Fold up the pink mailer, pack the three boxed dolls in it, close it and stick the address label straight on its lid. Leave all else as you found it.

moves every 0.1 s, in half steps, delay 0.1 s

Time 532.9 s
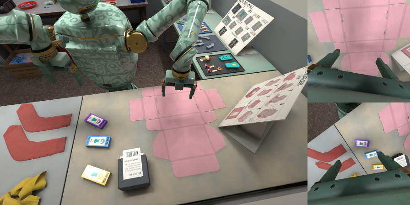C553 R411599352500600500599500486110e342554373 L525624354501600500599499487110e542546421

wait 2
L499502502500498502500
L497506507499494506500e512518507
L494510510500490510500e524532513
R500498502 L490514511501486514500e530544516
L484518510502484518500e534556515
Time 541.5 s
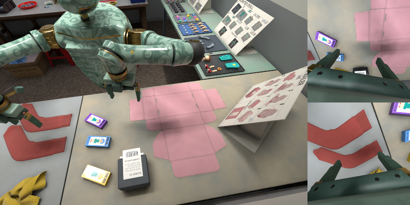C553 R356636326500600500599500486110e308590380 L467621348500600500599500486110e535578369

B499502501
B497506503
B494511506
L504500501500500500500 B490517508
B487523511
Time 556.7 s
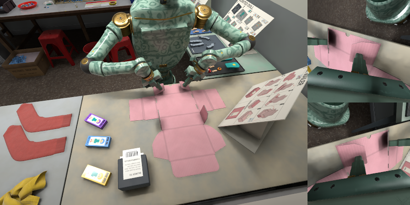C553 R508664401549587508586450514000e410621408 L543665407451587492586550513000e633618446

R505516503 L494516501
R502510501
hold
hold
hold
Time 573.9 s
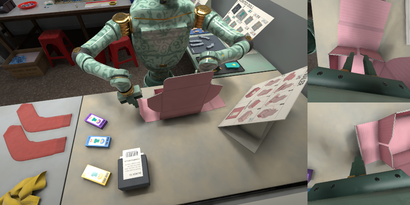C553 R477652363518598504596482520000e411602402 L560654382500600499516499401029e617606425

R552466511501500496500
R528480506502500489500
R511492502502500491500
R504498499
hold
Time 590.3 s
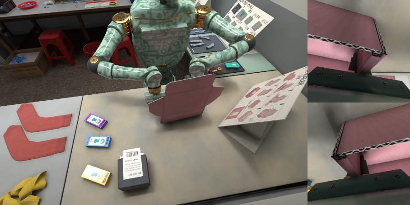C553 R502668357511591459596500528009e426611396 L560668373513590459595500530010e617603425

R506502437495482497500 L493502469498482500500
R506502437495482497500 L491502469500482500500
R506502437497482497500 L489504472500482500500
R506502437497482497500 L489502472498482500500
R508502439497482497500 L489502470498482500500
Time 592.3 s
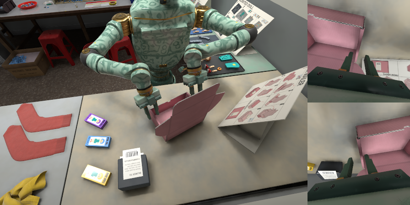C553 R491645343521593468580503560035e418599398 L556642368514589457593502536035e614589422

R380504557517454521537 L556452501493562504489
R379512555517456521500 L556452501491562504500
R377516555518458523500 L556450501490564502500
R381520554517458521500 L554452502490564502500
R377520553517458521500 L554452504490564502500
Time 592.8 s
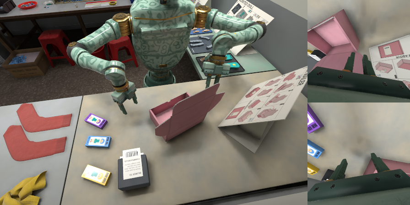C553 R460649357511599488551505586072e399598410 L571630368484585450598506480024e634594441

R379520553517458521500 L553452506490562502500
R384518549515462519500 L555450506490564502500
R428510533509476512500 L555452506491564504500
R471504515 L555452506491564504500
R495500503503498503500 L557452507490564502500
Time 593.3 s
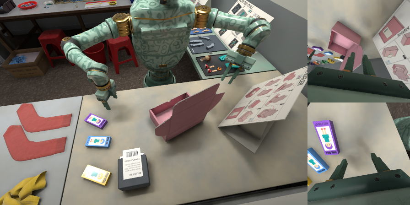C553 R438652367501600499527501596072e389598420 L585617370455580461572506431024e641595453

L556452510490564502500
L556452510490562502500
L552454511490558502500
L534470506494538501500
L511488504498516499500
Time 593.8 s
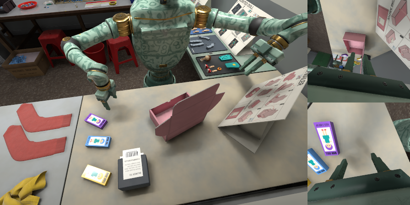C553 R438652367500600500527500596072e390598420 L599606372438576481530501405024e639592448

hold
hold
L500500500500500500500
hold
R500498502
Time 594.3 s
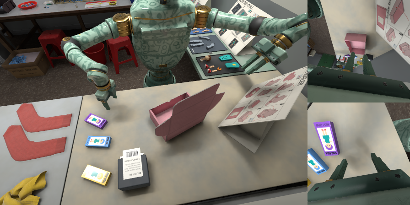C553 R438652367500600500527500596072e390598420 L599606372438577482529501404024e639592448

R499496502 L499500502
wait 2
R500500502
hold
B501498501
B504493504
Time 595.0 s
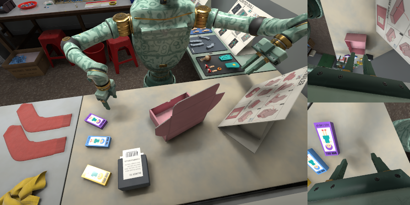C553 R438652367500600500527500596072e389598420 L599606372438577482529501404024e638592448

B508485509
B512477514
B515471518
B518465522
B521460525
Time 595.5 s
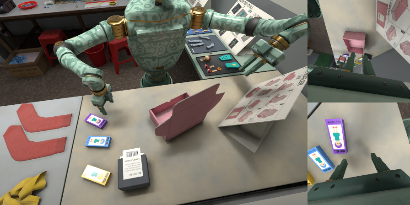C553 R434652355500600500522500598072e383598406 L594606369439577479534501406024e630592447

B523456527
B524455527
B524456527
B524457527
B522460525
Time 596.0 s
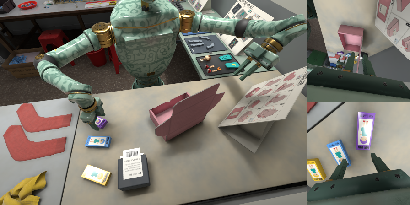C553 R429652332500600500512500599072e373598378 L587606362442577473543501410024e615592443

B519464523
B516469519
B513475515
B509483510
B505491506
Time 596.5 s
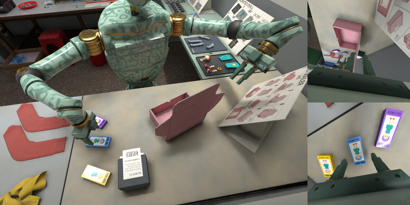C553 R426652317500600500506500600072e368598359 L582606356444577469549501413024e605592440

hold
hold
hold
hold
R498504500
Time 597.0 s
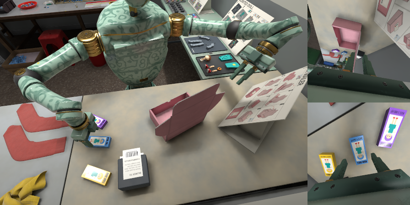C553 R427652317500600500505500600072e368598358 L582606357444577469549501413024e605592440

R499530504
R499558506
R499572506
R500570502
R500552502
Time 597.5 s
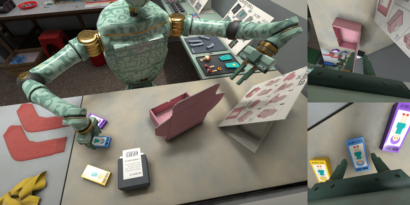C553 R426666318499600500505500600072e368603359 L582606357444577469549501413024e605592440

R500530502
R500512502
hold
hold
R498498500500500498497
hold
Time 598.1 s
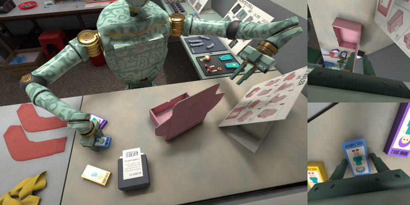C553 R427670318500600500505500600072e368605359 L582606357444577469549501413024e605592440

R500498502500500500497
R500500502500500500497
R500500502500500500497
R498498500500500500497
R500498500500500500497
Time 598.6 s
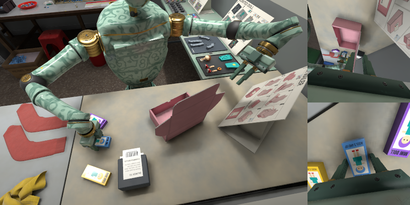C553 R426670318500600500505500600063e368605359 L582606357444577469549501413024e605592440

R500498500500500500497
R500500502500500500497
R500500502500500500497
R500500500500500500497
R500498500500500500497
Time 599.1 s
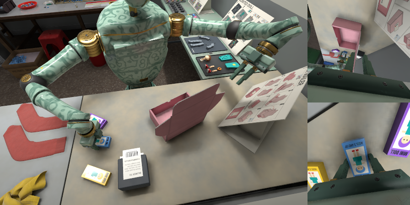C553 R427670318500600500505500600056e368605359 L582606357444577469549501413024e605592440

R498498500500500500497
R499498502500500500497
R500500502500500500497
R500500502500500500497
hold
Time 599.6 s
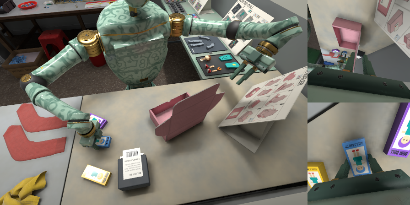C553 R427670318500600500505500600051e368605359 L582606357444577469549501413024e605592440

R500500500500500500497
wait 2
R523464509500510500500
R549434517500520500497
R580432527500532500500
R601452536500544502500
R612464540500550502500
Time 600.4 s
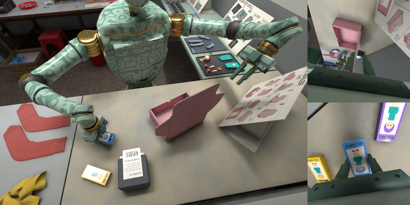C553 R438659322500600500522500597051e376601353 L582606357444577469549501413024e605592440

R614466539500550500500
R612466540501550498500
R614466541502550500500
R614468539502550500500
R614468539500548500500
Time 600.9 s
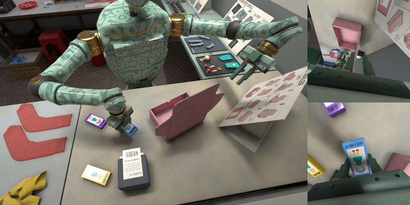C553 R468651331499600500562500578051e400593342 L582606357444577469549501413024e605592440

R612470540500546498500
R612476542500540498500
R615482543500526500500
R617488545500512500500
R615492545500506498500
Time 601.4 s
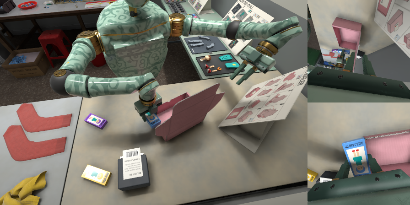C553 R498645342499600500584501554051e430585342 L582606357444577469549501413024e605592440

R614494548501504498500
R615494545501504498500
R617494545500504498500
R618496547
R606496543500502498500
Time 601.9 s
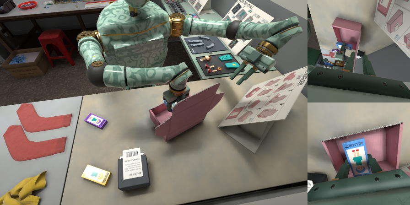C553 R528643353499600500587501550051e459584353 L582606357444577469549501413024e605592440

R568498527
R527498510
hold
R498498499500500498500
R498504500
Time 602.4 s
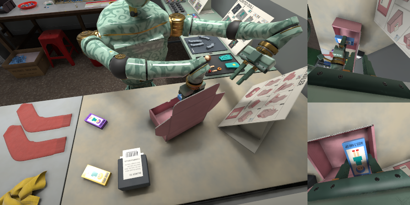C553 R540643358500600500587500549051e468585360 L582606357444577469549501413024e605592439

R500528498500502498500
R501556496
R503570497
R504572501
R505570503
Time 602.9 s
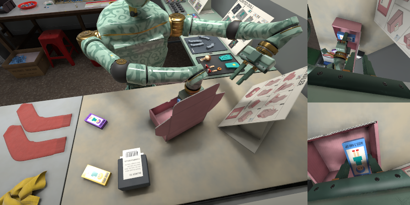C553 R541655357500600500587500549051e469594360 L582606357444577469549501413024e605592440

R507566503
R504550501
R502534500
R500518500
R500508500
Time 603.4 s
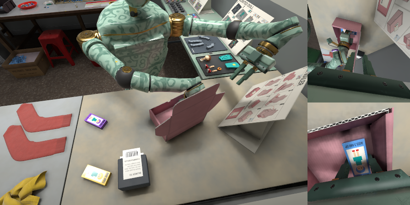C553 R542668357500600500587500549051e470601362 L582606357444577469549501413024e605592440

R500502500
R498502500500500500506
hold
R500492500
R498452500
